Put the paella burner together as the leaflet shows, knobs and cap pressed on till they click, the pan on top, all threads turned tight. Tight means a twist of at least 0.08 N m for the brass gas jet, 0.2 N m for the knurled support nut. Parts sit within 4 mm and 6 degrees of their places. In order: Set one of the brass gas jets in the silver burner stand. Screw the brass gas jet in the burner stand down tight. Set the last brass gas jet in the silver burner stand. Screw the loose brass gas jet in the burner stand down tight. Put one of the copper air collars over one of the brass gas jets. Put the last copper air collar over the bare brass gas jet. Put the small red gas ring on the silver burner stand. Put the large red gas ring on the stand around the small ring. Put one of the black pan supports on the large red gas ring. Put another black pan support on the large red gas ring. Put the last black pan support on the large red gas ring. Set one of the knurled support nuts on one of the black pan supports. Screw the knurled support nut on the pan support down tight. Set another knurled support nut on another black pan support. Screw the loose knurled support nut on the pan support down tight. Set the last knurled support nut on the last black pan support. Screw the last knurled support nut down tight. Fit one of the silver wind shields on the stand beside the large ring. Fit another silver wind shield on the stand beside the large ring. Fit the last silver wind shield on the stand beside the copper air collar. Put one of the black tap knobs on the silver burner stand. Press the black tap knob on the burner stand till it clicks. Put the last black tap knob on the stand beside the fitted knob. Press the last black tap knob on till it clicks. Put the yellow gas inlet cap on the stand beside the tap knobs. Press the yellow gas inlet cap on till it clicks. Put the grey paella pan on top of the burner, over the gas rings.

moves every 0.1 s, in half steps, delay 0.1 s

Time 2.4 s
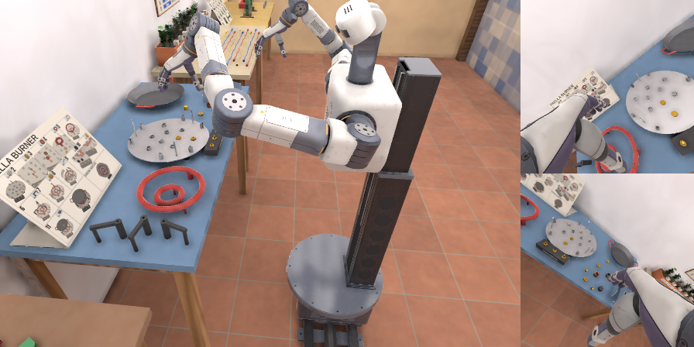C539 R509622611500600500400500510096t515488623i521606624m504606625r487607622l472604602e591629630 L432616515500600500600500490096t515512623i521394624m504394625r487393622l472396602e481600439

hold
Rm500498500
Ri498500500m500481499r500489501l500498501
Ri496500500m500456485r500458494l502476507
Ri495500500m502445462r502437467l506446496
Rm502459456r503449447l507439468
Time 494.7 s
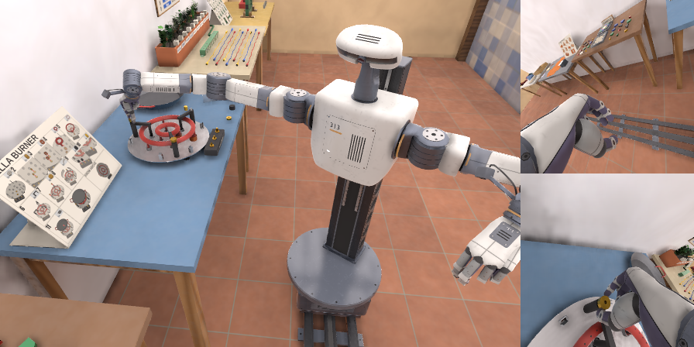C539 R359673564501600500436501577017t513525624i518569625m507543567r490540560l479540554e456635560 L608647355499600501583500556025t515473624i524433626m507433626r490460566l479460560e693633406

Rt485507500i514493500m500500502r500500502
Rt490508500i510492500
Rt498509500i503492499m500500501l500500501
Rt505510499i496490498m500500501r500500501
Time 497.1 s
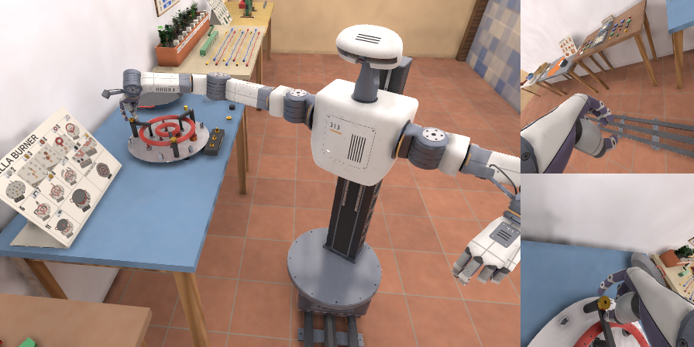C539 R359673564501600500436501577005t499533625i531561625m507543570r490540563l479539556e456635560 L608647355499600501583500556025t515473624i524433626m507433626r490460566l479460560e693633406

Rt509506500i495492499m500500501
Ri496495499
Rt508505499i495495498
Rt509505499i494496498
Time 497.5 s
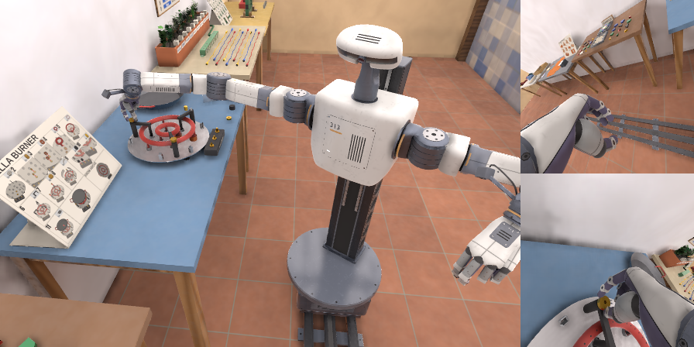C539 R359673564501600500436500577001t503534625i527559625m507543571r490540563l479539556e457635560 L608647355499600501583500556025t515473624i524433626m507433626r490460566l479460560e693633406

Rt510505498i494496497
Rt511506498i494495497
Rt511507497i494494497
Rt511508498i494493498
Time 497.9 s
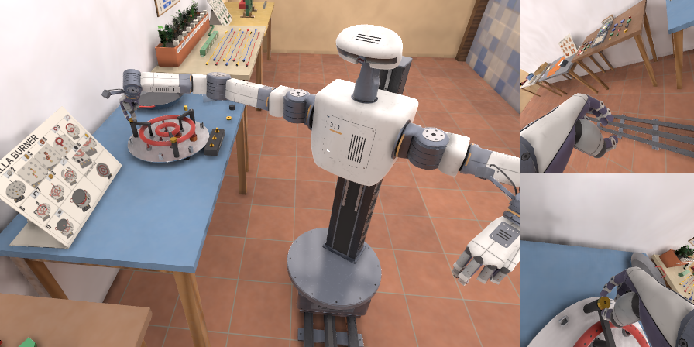C539 R359673564501600500436501577007t508531624i521563625m507543571r490540563l479539556e457635560 L608647355499600501583500556025t515473624i524433626m507433626r490460566l479460560e693633406

Rt510509497
Rt505499500i497501500
Rt503497500i499504500
Rt501495500i499505500
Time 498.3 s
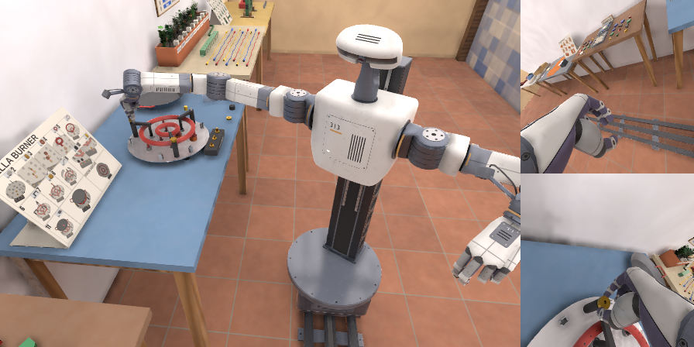C539 R359673564501600500436500577012t516528625i515566625m507543571r490540563l479539556e457635560 L608647355499600501583500556025t515473624i524433626m507433626r490460566l479460560e693633406

Rt498496500i501504500
Rt491498500i508501500
Rt485503500i514497500
Rt484507500i515493500
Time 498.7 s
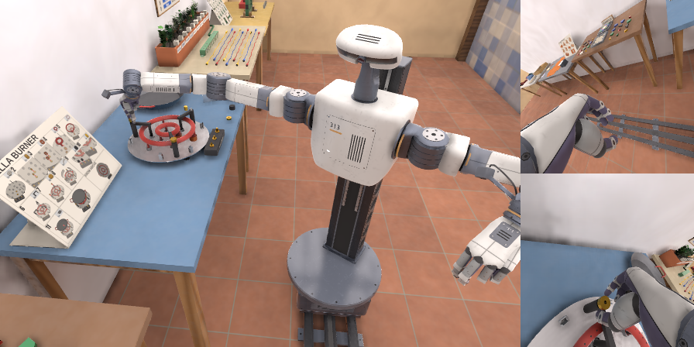C539 R359673564501600500436501577017t511524625i520569625m507543571r490540563l479539556e456635560 L608647355499600501583500556025t515473624i524433626m507433626r490460566l479460560e693633406

Rt490509500i509492500
Rt499510499i501491499
Rt506511499i495490498
Rt509510499i494490498
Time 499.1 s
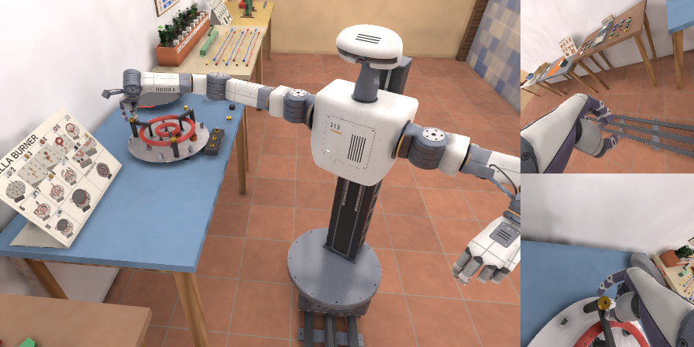C539 R359673564501600500436501577000t500535624i530558625m507543571r490540563l479539556e456635560 L608647355499600501583500556025t515473624i524433626m507433626r490460566l479460560e693633406

Rt509505500i496494498
Ri496495498
Rt509504499i495495497
Rt510504498i494495497
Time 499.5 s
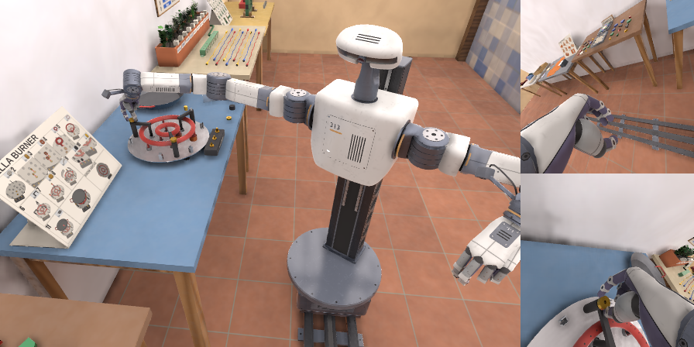C539 R359673564501600500436501577001t502535625i528559625m507543571r490540563l479539556e457635560 L608647355499600501583500556025t515473624i524433626m507433626r490460566l479460560e693633406

Rt511505498i493495497
Rt512506498i493494498
Rt512508498i494493498
Rt511509498i496492498
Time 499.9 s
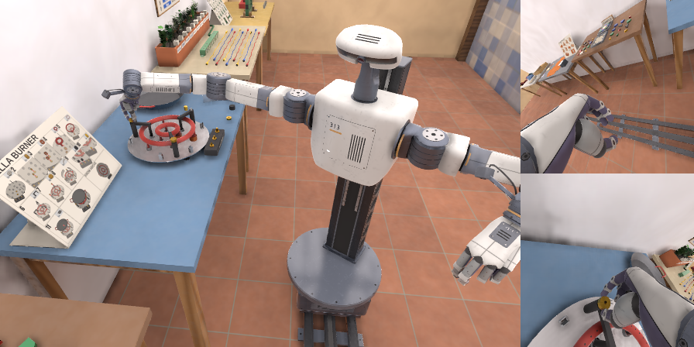C539 R359673564501600500436501577009t511530625i519564625m507543571r490540563l479539556e457635560 L608647355499600501583500556025t515473624i524433626m507433626r490460566l479460560e693633406

Rt508510497
Rt503498500i497502500
Rt502495500i498505500
Rt500495500
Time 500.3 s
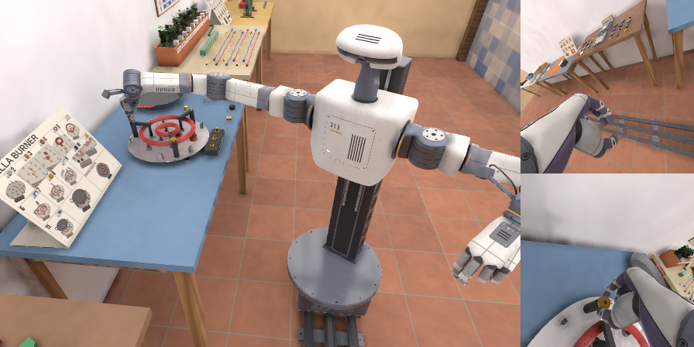C539 R359673564501600500436501577011t516528625i515565626m507543571r490540563l479539556e457635560 L608647355499600501583500556025t515473624i524433626m507433626r490460566l479460560e693633406

Rt494497500i505503500
Rt487501500i512499500
Rt484506500i516494500
Rt488508499i512492499
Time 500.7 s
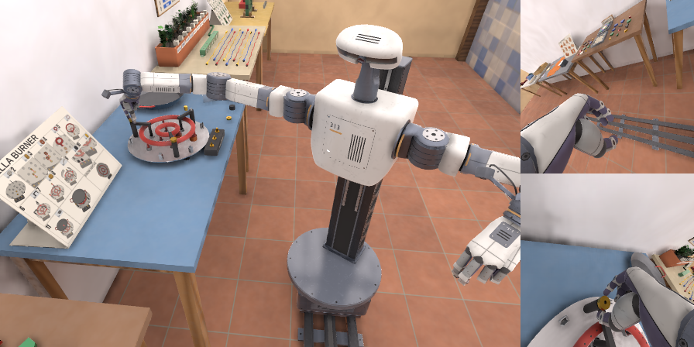C539 R359673564501600500436501577016t507525625i523568626m507543571r490540563l479539556e456635560 L608647355499600501583500556025t515473624i524433626m507433626r490460566l479460560e693633406

Rt496509499i504492499
Rt504510499i497491498
Rt508510500i494490498
Rt508506500i495493498
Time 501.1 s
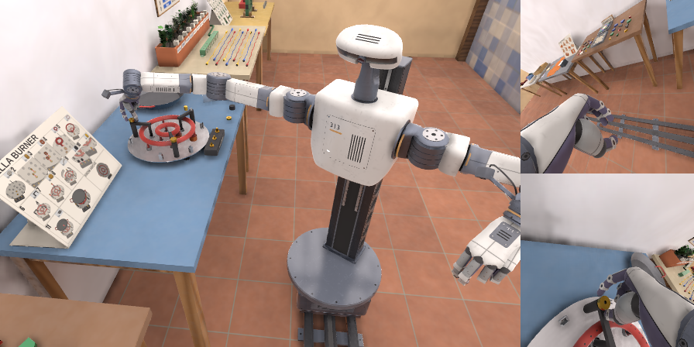C539 R359673564501600500436501577001t501535624i529558625m507543571r490540563l479539556e456635560 L608647355499600501583500556025t515473624i524433626m507433626r490460566l479460560e693633406

Rt508505500
Rt508505499i495495498
Rt509505499i494495498
Rt511505498i493495497
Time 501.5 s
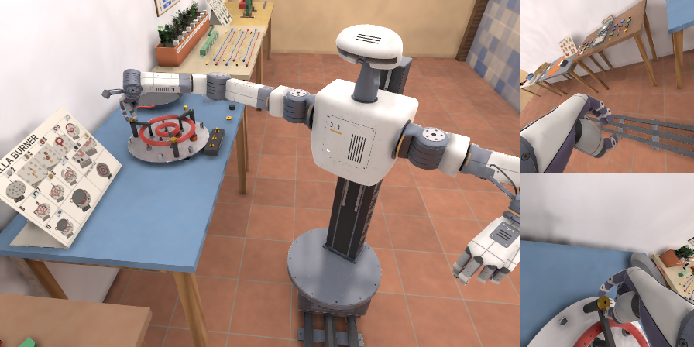C539 R359673564501600500436501577003t503533624i526560625m507543571r490540563l479539556e456635560 L608647355499600501583500556025t515473624i524433626m507433626r490460566l479460560e693633406

Rt512506498i493495497
Rt512507497i494494497
Rt511508498i495492498
Rt509509497
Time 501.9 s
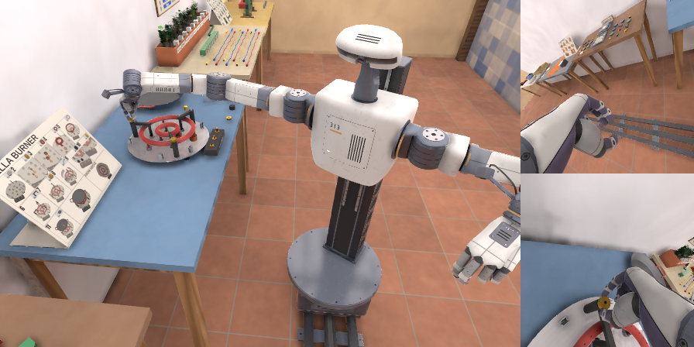C539 R359673564501600500436501577009t511530624i518564625m507543571r490540563l479539556e457635560 L608647355499600501583500556025t515473624i524433626m507433626r490460566l479460560e693633406

Rt504499500i497501500
Rt502496500i498504500
Rt501495500i499505500
Rt497496500i502504500
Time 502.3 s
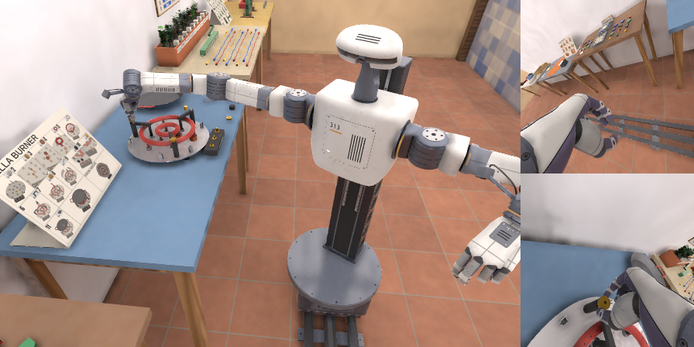C539 R359673564501600500436501577014t516526624i515567625m507543571r490540563l479539556e457635560 L608647355499600501583500556025t515473624i524433626m507433626r490460566l479460560e693633406

Rt490499500i509501500
Rt484504500i514496500
Rt485508500i515493500
Rt492509500i508492500
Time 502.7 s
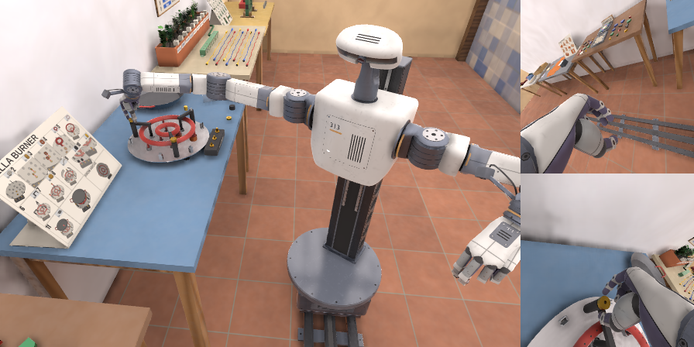C539 R359673564501600500436501577014t504526625i526567626m507543571r490540563l479539556e456635560 L608647355499600501583500556025t515473624i524433626m507433626r490460566l479460560e693633406

Rt501510500i500491499
Rt507511499i494489497
Rt508510499i494490497
Rt508505499i495494498
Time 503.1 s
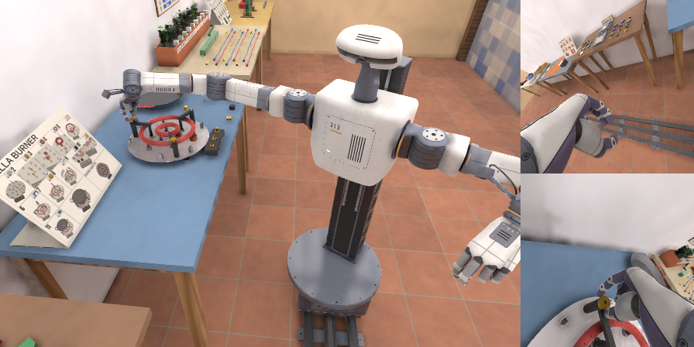C539 R359673564501600500436501577000t501535625i529558625m507543571r490540563l479539556e456635560 L608647355499600501583500556025t515473624i524433626m507433626r490460566l479460560e693633406

Rt509505499
Rt510504499i495495498
Rt510505499i494495498
Rt511506498i493495497
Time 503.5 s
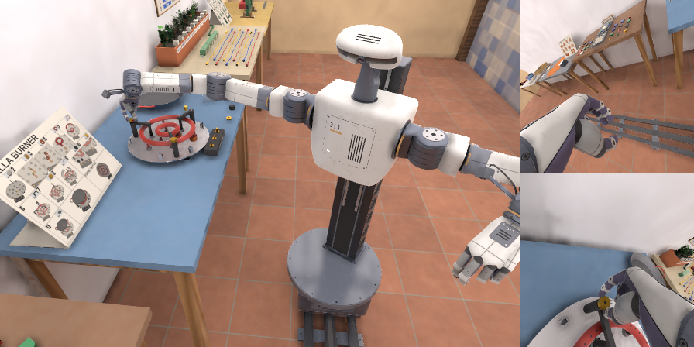C539 R359673564501600500436501577004t504533624i526560625m507543571r490540563l479539556e456635560 L608647355499600501583500556025t515473624i524433626m507433626r490460566l479460560e693633406

Rt511507498i493494497
Rt511508497i494493497
Rt510509497
Rt508510497
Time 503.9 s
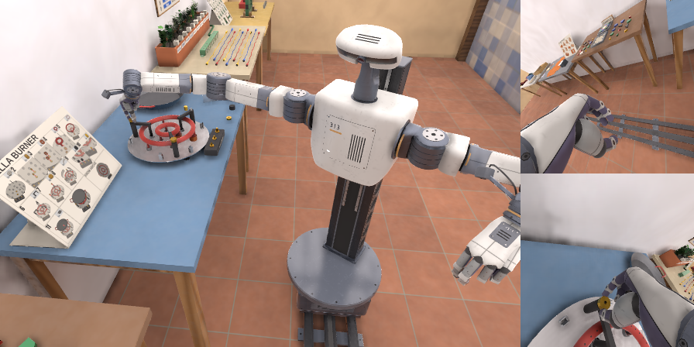C539 R359673564501600500436501577009t513529624i516564625m507543571r490540563l479539556e457635560 L608647355499600501583500556025t515473624i524433626m507433626r490460566l479460560e693633406

R500500500t504497500i499503500
Rt502495500i498506500
Rt500495500i500505500
Rt493498500i506503500
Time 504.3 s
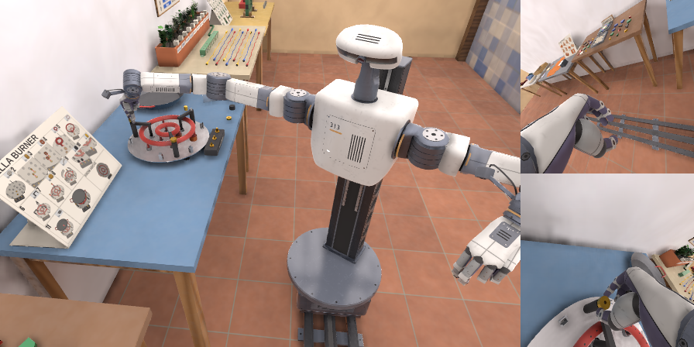C539 R359673564501600500436501577015t517526624i515568625m507543571r490540563l479539556e456635560 L608647355499600501583500556025t515473624i524433626m507433626r490460566l479460560e693633406

Rt486502500i513498500
Rt483507500i515493500
Rt488508500i510492500
Rt497509499i502491499
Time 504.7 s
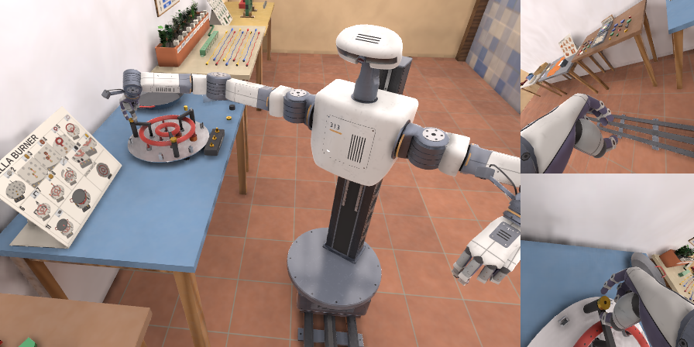C539 R359673564501600500436501577011t501528625i530565625m507543571r490540563l479539556e456635560 L608647355499600501583500556025t515473624i524433626m507433626r490460566l479460560e693633406

Rt505510499i496490498
Rt509511499i494490498
Rt509506500i496494499
Ri496495498
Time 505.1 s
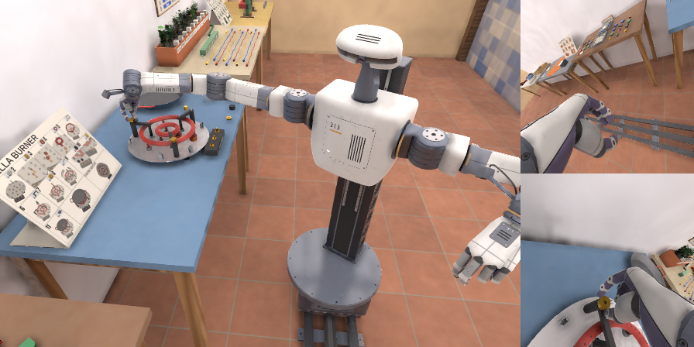C539 R359673564501600500436501577001t502535624i528558625m507543571r490540563l479539556e456635560 L608647355499600501583500556025t515473624i524433626m507433626r490460566l479460560e693633406

Rt509505499i495495497
Rt510505498i494495497
Rt512505498i494495497
Rt512506498i493495498
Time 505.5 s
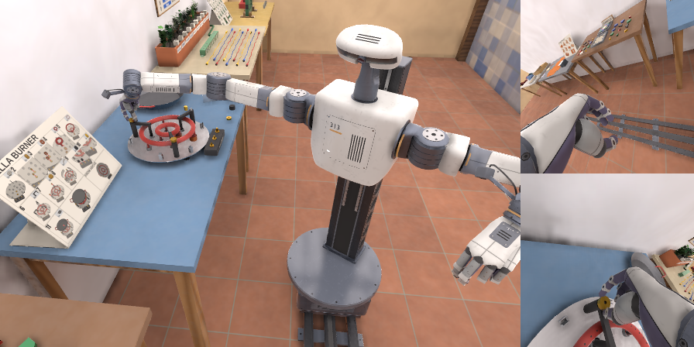C539 R359673564501600500436501577006t505532624i524561625m507543571r490540563l479539556e456635560 L608647355499600501583500556025t515473624i524433626m507433626r490460566l479460560e693633406

Rt512507498i494494498
Rt511509498i495492498
hold
Rt504499500i498502500
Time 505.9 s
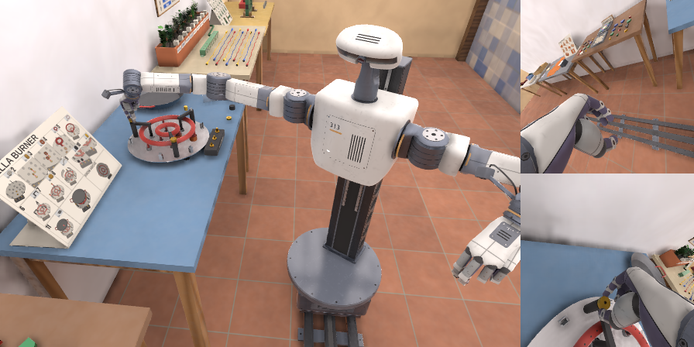C539 R359673564501600500436501577010t515529625i516564625m507543571r490540563l479539556e456635560 L608647355499600501583500556025t515473624i524433626m507433626r490460566l479460560e693633406

Rt502496500i499505500
Rt501495500i499505500
Rt495496500i503504500
Rt488500500i510500500
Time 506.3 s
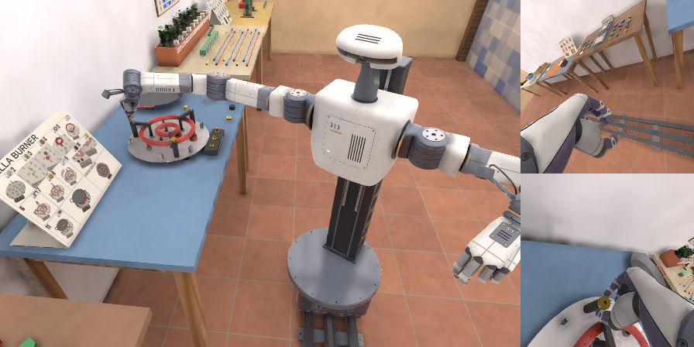C539 R359673564501600500436501577016t517525625i515569625m507543571r490540563l479539556e456635560 L608647355499600501583500556025t515473624i524433626m507433626r490460566l479460560e693633406

Rt484505500i515495500
Rt486508500i514492500
Rt494509499i506492499
Rt502510499i498491498
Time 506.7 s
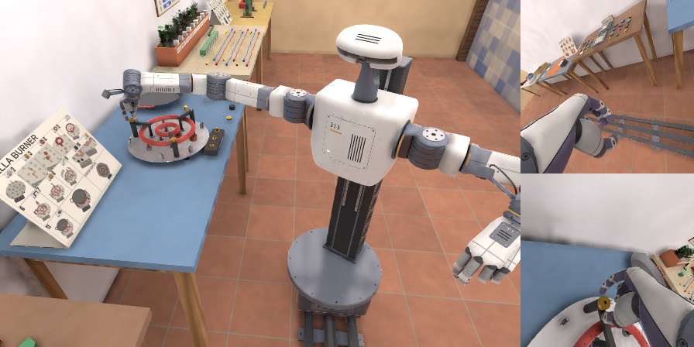C539 R359673564501600500436501577009t499529625i532563626m507543571r490540563l479539556e456635560 L608647355499600501583500556025t515473624i524433626m507433626r490460566l479460560e693633406

Rt508511499i494489498
Rt509506500i494492499
hold
Rt508505499i495495498
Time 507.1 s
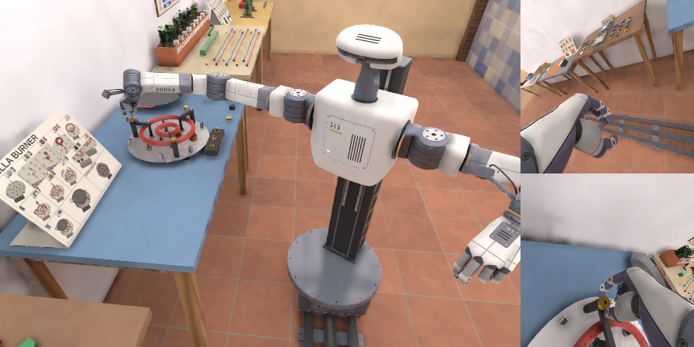C539 R359673564501600500436500577001t502535625i528558626m507543571r490540563l479539556e456635560 L608647355499600501583500556025t515473624i524433626m507433626r490460566l479460560e693633406

Rt510505499i495495497
Rt511505498i494495497
Rt512506498i494495497
Rt512507497i494494497
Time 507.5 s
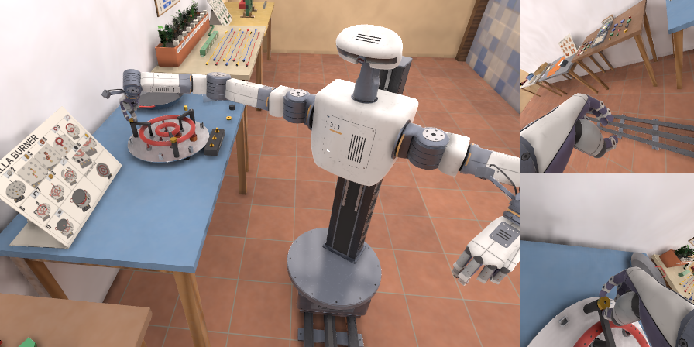C539 R359673564501600500436501577007t507531624i522562625m507543571r490540563l479539556e456635560 L608647355499600501583500556025t515473624i524433626m507433626r490460566l479460560e693633406

Rt511508497i494493497
Rt509509498i496492498
Rt505499500i497501500
Rt503497500i499504500
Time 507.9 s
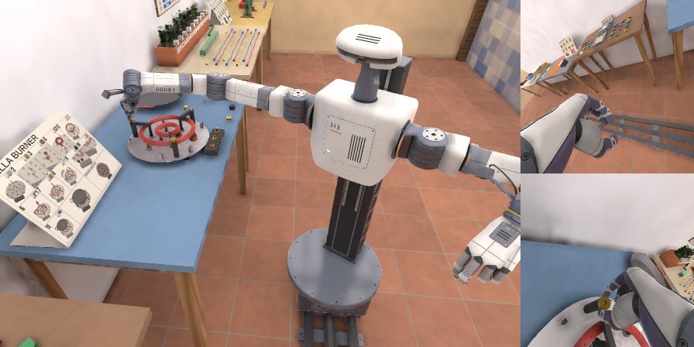C539 R359673564501600500436501577010t515529624i516564625m507543571r490540563l479539556e456635560 L608647355499600501583500556025t515473624i524433626m507433626r490460566l479460560e693633406

Rt502495500i499505500
Rt498496500i501504500
Rt491499500i507501500
Rt485504500i514497500
